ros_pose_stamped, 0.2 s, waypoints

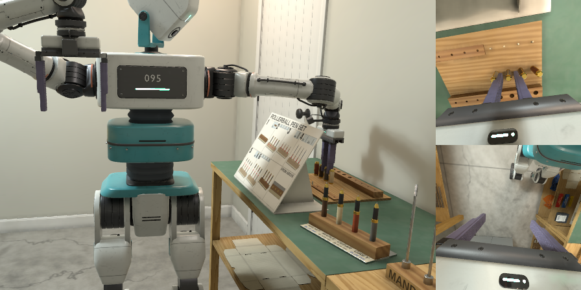R 350 -200 351, 0 0 -100, 0 100 0, 128. L -69 691 56, 0 0 -100, -100 -7 0, 31. Base. Camera 1437 -66 486, -96 20 -21, 20 98 3
right_pose: {position: {x: 0.3497, y: -0.2000, z: 0.3506}, orientation: {x: 0.000, y: -1.000, z: 0.000, w: 0.000}}
right_gripper: {position: 0.1280}
left_pose: {position: {x: -0.0686, y: 0.6913, z: 0.0561}, orientation: {x: -0.730, y: 0.683, z: 0.000, w: 0.001}}
left_gripper: {position: 0.0313}
base: {forward: 0.0000, left: 0.0000, turn_left: 0.000}

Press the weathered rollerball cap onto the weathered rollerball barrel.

left_pose: {position: {x: -0.0685, y: 0.6912, z: 0.0561}, orientation: {x: -0.729, y: 0.684, z: 0.001, w: -0.001}}
left_gripper: {position: 0.0003}
base: {forward: -0.0002, left: 0.0000, turn_left: 0.000}
